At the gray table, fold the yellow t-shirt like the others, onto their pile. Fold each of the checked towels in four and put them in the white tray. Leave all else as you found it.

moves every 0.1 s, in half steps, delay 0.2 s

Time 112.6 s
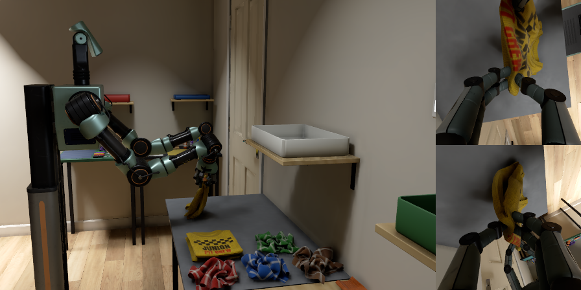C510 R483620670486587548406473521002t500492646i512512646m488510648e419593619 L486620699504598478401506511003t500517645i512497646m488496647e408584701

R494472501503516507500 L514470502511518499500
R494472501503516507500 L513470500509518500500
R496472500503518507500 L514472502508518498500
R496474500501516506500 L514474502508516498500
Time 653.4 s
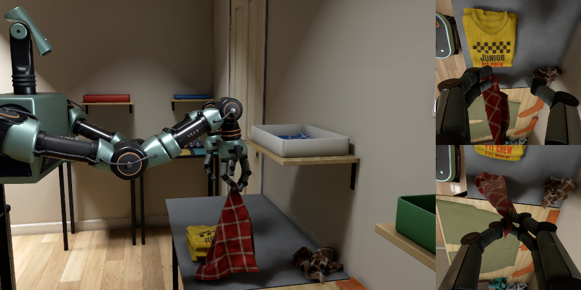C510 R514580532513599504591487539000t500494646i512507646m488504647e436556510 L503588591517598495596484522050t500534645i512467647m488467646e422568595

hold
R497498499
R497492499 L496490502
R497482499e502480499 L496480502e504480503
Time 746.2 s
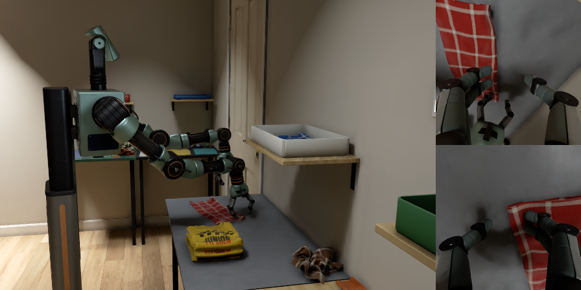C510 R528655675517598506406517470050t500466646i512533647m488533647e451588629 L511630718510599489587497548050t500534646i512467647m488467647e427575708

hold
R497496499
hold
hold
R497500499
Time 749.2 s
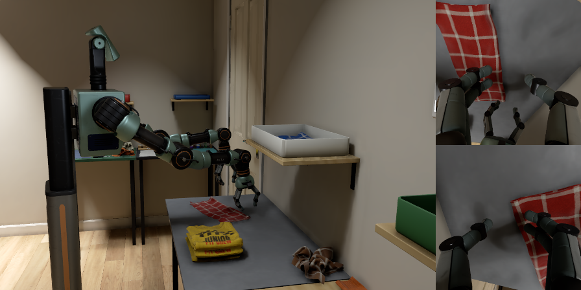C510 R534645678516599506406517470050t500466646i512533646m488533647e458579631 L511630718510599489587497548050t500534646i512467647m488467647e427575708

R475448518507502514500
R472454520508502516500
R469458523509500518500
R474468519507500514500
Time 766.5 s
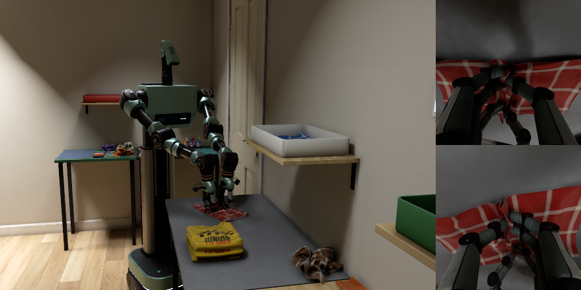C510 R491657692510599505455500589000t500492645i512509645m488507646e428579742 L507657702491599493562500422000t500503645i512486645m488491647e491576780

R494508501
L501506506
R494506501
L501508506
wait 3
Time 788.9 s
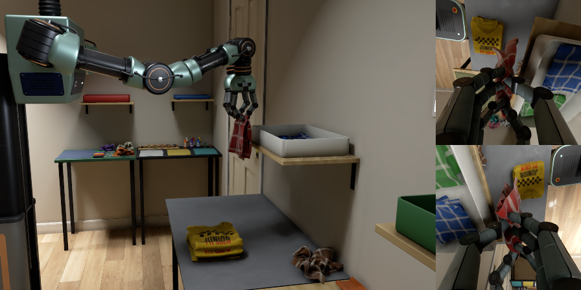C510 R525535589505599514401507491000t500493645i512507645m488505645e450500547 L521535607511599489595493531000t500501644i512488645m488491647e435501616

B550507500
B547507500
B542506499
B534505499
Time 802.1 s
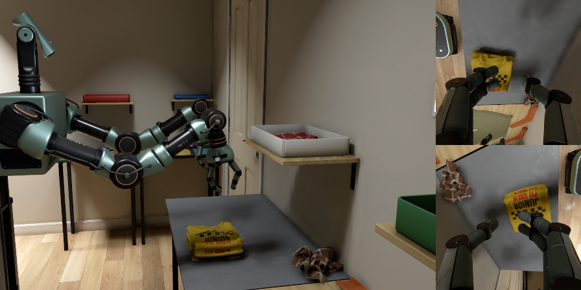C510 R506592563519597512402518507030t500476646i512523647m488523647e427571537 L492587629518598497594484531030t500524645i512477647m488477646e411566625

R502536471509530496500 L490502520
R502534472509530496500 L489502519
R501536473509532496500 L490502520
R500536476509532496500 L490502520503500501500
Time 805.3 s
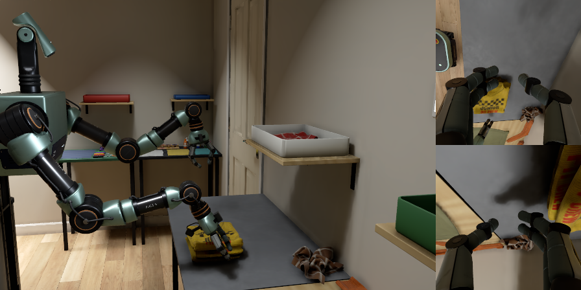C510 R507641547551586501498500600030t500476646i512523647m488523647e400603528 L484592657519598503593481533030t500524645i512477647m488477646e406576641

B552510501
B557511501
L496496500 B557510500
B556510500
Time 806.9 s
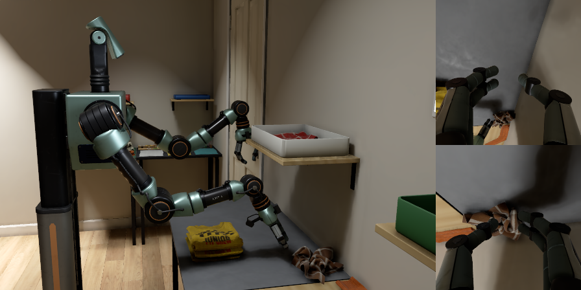C510 R557642567550586501498500600030t500476646i512523647m488523647e451603548 L534593677519598503593481533030t500524645i512477647m488477646e456576662

hold
hold
hold
R506506508501500502500
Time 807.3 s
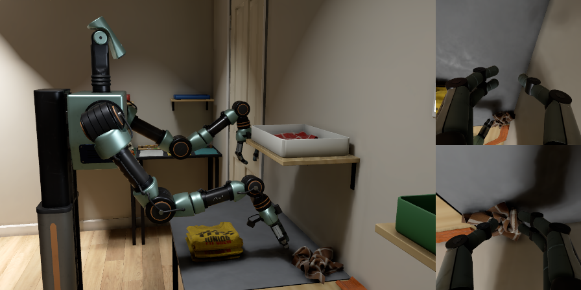C510 R558642567550586501498500600030t500476646i512523647m488523647e451603548 L534593677519598503593481533030t500524645i512477647m488477646e456576662

R514514516500500504500
R518516518500500504500
R517518516501500506500
R518520514501500506500
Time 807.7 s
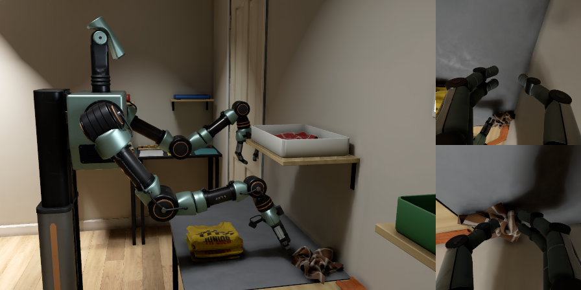C510 R560644569548587501498500600030t500476646i512523647m488523647e453601549 L534593677519598503593481533030t500524645i512477647m488477646e456576662

R519522511500500504500
R517522508500502504500
R518522505500500504500
R518524505500500504500
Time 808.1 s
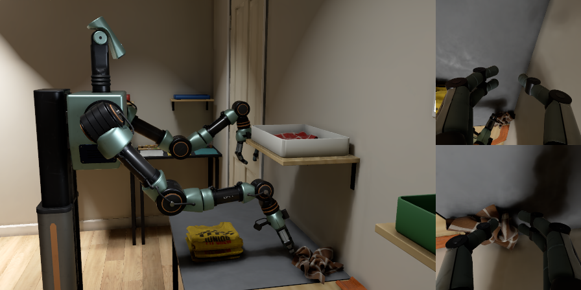C510 R564649572545589501498500600030t500476646i512523647m488523647e459597551 L534593677519598503593481533030t500524645i512477647m488477646e456576662

R514524502
R507514501
hold
hold
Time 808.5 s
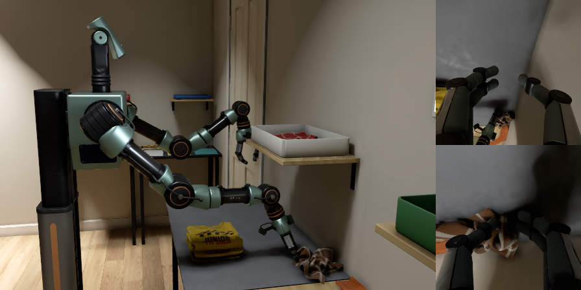C510 R567655573542591500499500600030t500476646i512523647m488523647e466591551 L535593677519598503593481533030t500524645i512477647m488477646e456576662

hold
hold
hold
R500498500
hold
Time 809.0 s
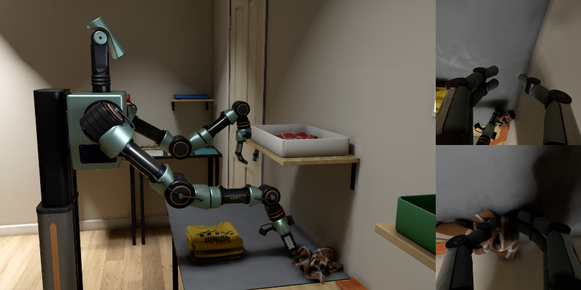C510 R568655573543591500499500600030t500476646i512523647m488523647e466591551 L534593677519598503593481533030t500524645i512477647m488477646e456576662

hold
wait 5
Rt500506500i500494500m500494500
R498498496
Rt500506500i500494500m500494500
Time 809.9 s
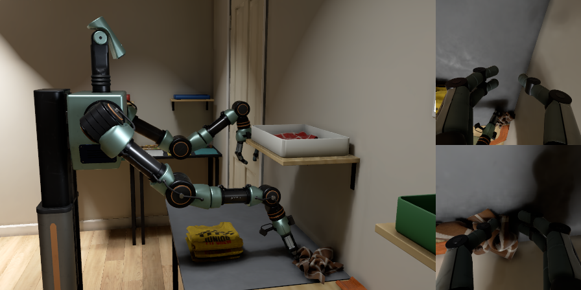C510 R568655573543591500499500600030t500476646i512523647m488523647e467590551 L534593677519598503593481533030t500524645i512477647m488477646e456576662

R498496496t500506500i500494500m500494500
R496496497t500506500i500494500m500494500
R496498497t500506500i500494500m500494500
R496498497t500506500i500494500m500494500
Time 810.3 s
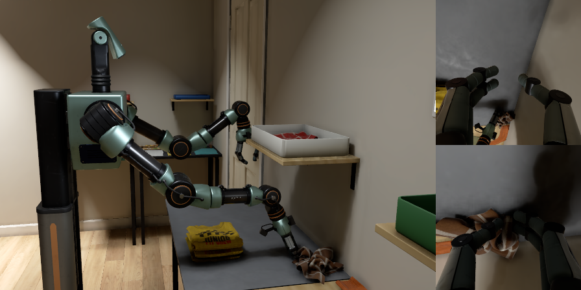C510 R568655573543590500499500600014t500484646i512515647m488515647e467590551 L534593677519598503593481533030t500524645i512477647m488477646e456576662

R498498496t500506500i500494500m500494500
R497498495t500506500i500494500m500493500
Rt500506499i500494499m500493499
Rt500506499i500494499m500492498
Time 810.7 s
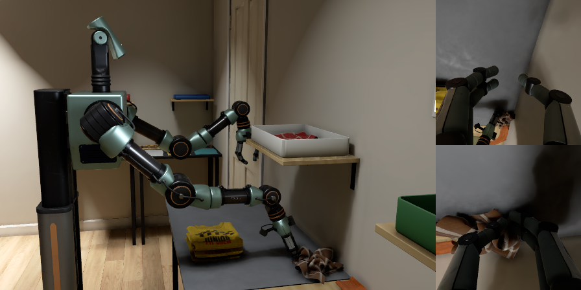C510 R568655572542591500499500600001t500491646i512508647m488509648e467591551 L534593677519598503593481533030t500524645i512477647m488477646e456576662

Rt500503499i500496499m500495498
Rt500512494i500491496m500489495
Rt500521488i500484492m500482491
Rt500527484i500479489m500477488
Rt500526484
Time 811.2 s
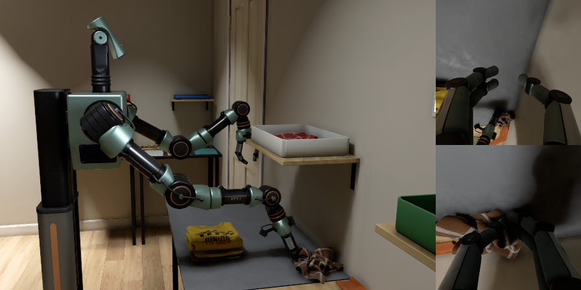C510 R568655572543591500499500600000t500493646i512505647m488506648e467591550 L534593677519598503593481533030t500524645i512477647m488477646e456576662

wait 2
R492484497
R487472495501500497500
R481466493500500496500
R480468494500500496500
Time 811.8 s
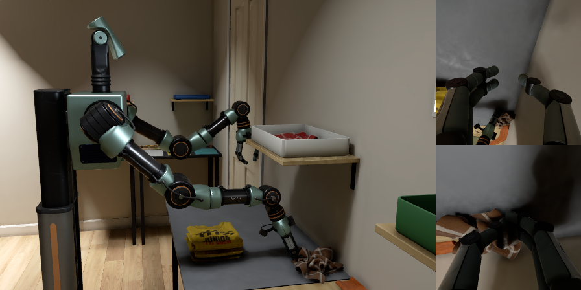C510 R568654572543591500499500600000t500494646i512504647m488505647e466591550 L535593677519598503593481533030t500524645i512477647m488477646e456576662

R479470492500500496500
R480472490500500496500
R477474489500500496500
R477476489500500496500
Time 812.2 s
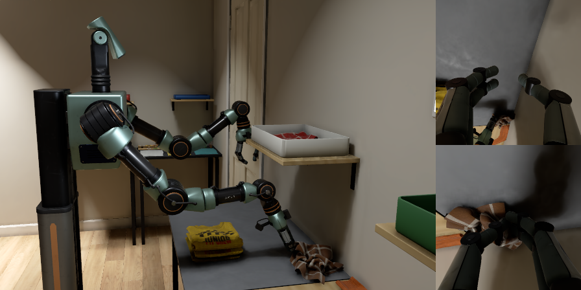C510 R564648571545589501499500600000t500494646i512504647m488505647e460596550 L534593677519598503593481533030t500524645i512477647m488477646e456576662

R474478488499500494500
R474480488
R483488492
R494494496499500498500
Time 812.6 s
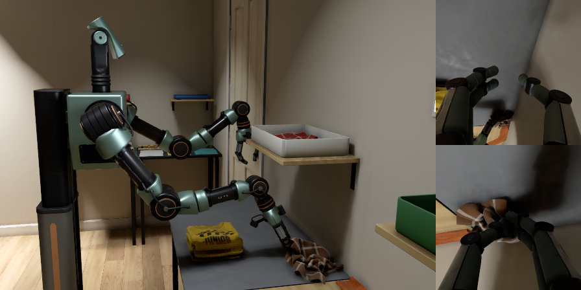C510 R560643569549587501499500600000t500494646i512504647m488505647e454601549 L534593677519598503593481533030t500524645i512477647m488477646e456576662

hold
hold
hold
hold
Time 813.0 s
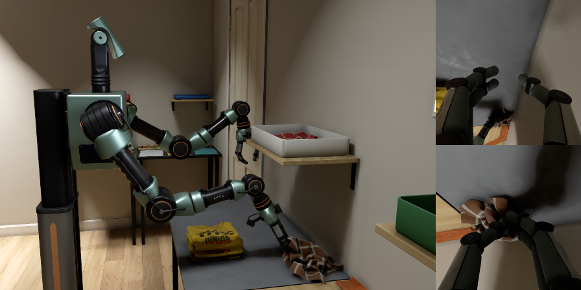C510 R558642568550587500499501600000t500494646i512504647m488505647e452602549 L534593677519598503593481533030t500524645i512477647m488477646e456576662

hold
B496499500
B485497500
B471494500
R489492496502500499500 B458491499
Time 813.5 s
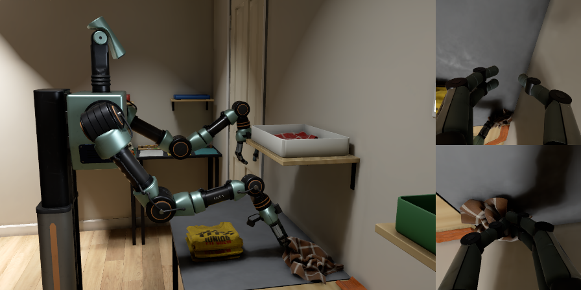C510 R557642567549587500499501600000t500494646i512504647m488505647e451602549 L534593677519598503593482533030t500524645i512477647m488477646e456576662

B447489499
B440488499
B438487500
B437487500
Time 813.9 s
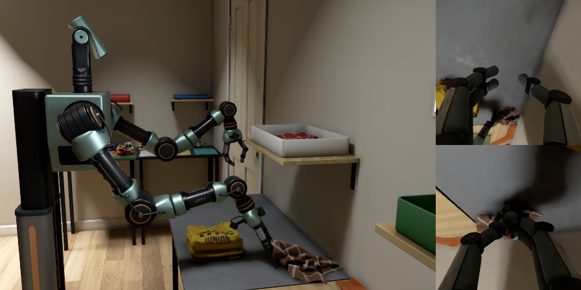C510 R539641560550587501499500600000t500494646i512504647m488505647e436603542 L516593669519598503593481533030t500524645i512477647m488477646e441577655

B441487499
B448489499
B457491499
B470494500
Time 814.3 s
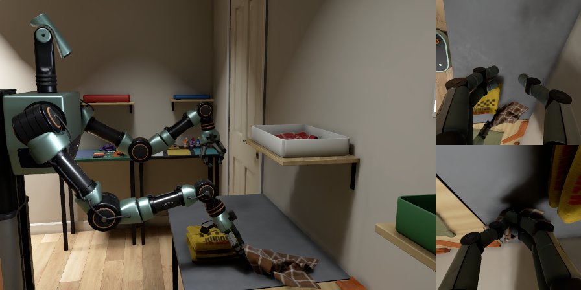C510 R515641549550587500499500600000t500494646i512504647m488505647e412602532 L493593659519598503593481533030t500524645i512477647m488477646e417576645

B483496500
hold
hold
hold
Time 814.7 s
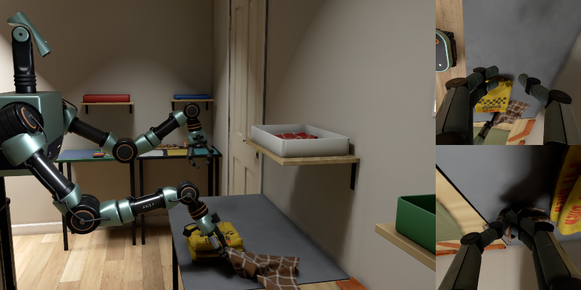C510 R504641544550587501499500600000t500494646i512504647m488505647e399602526 L481593654519598503593481533030t500524645i512477647m488477646e404576639

hold
hold
hold
hold
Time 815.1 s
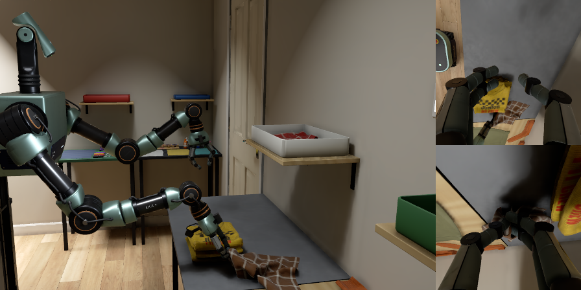C510 R506642545550587500499500600000t500494646i512504647m488505647e399602526 L483593654519598503593481533030t500524645i512477647m488477646e404576639

hold
hold
hold
hold
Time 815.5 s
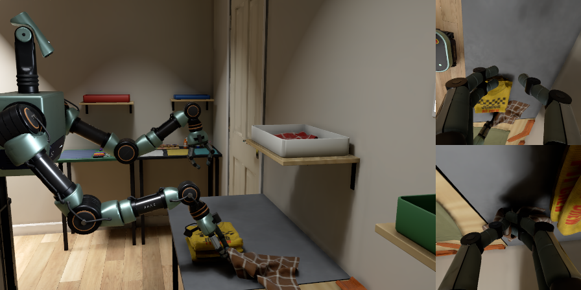C510 R505642544550587500499500600000t500494646i512504647m488505647e399602526 L483593654519598503593481533030t500524645i512477647m488477646e404576639

R497472499500500504500
R499448498499500507500
R501432497500500509500
R498436496501500511500
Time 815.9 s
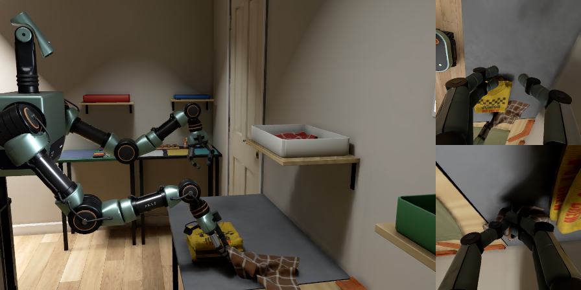C510 R505638544548588500499500600000t500494646i512504647m488505647e400602526 L482593654519598503593481533030t500524645i512477647m488477646e404576639

R501434497501500511500
R501434497500500509500
R499434498500500509500
R499434498500500509500
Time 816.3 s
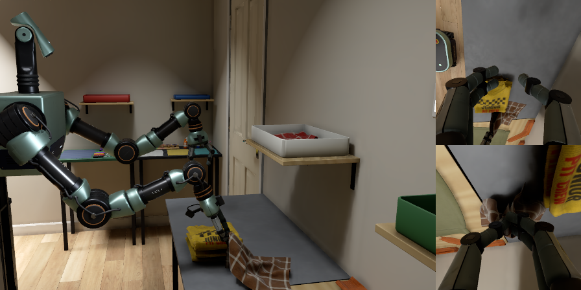C510 R505626544542591501499500600000t500494646i512504647m488505647e406598527 L482593654519598503593481533030t500524645i512477647m488477646e404576639

R499438498500500509500
R500438500500500509500
R503436501501500511500
R505436502502498508500
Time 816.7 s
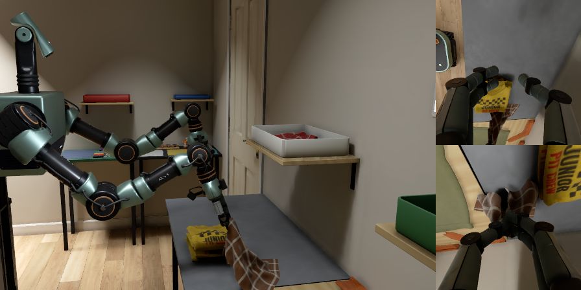C510 R505612544536593500499500600000t500494646i512504647m488505647e413592527 L482593654519598503593481533030t500524645i512477647m488477646e404576639

R510438502502500508500
R511440504500500509500
R513438505500500509500
R513438505502500508500
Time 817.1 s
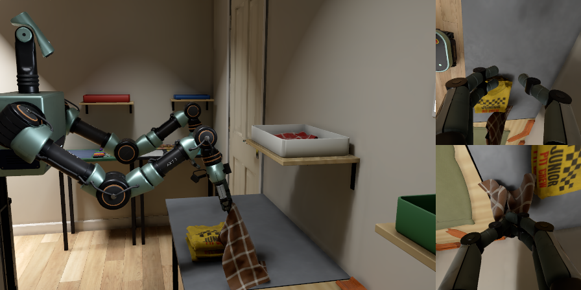C510 R507600544530595501499499600000t500494646i512504647m488505647e420584528 L482593654519598503593481533030t500524645i512477647m488477646e404576639

R516436506502500508500
R518438505502500508500
R519440507501500506500
R516446506501500506500
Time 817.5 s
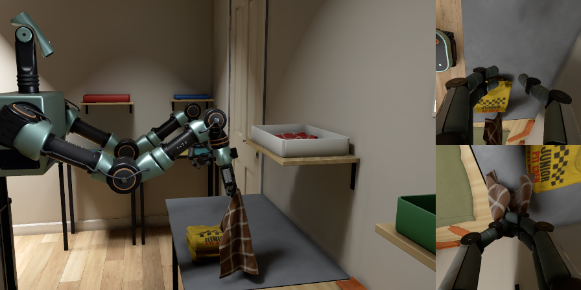C510 R511587546524597502499498600000t500494646i512504646m488505647e428572528 L482593654519598503593481533030t500524645i512477647m488477646e404576639

R509464505
hold
R497498499
hold
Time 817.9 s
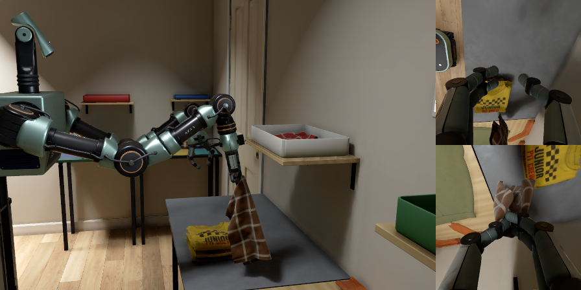C510 R514579547520598502499498600000t500494646i512504646m488505647e434560529 L482593654519598503593481533030t500524645i512477647m488477646e404576639

hold
R497494499 L497494499
R496486500e503482501 L497488499e503486501
R496476500e503470501 L497476499e503474501
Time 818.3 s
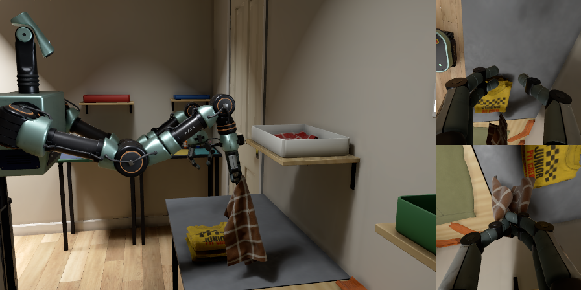C510 R514579547520598502499498600000t500494646i512504646m488505647e434559529 L482593654519598503593481533030t500524645i512477647m488477646e404576639

R496466500e501460502 L497464499e502462499
R497458499e503452501 L496456500e503454501
R497446499500500500500e503444501 L497448499e503448501
R497438499e505438502 L497440499e505444502
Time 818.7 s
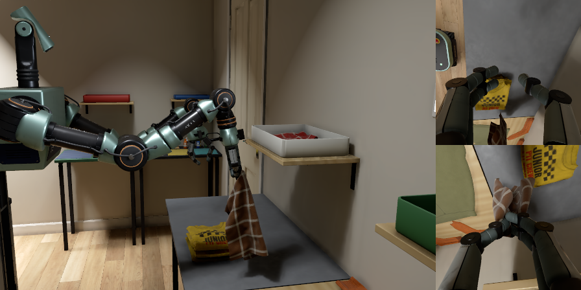C510 R514573547520598502499498600000t500494646i512504646m488505647e434555529 L483587654519598503593481533030t500524645i512477647m488477646e404572639

R497444499e504444500 L497444499e504446500
R497450499e503448501 L497450499e504450500
R497456499e502452499 L497456499e503454501
R497454499e503452501 L497454499e503452501
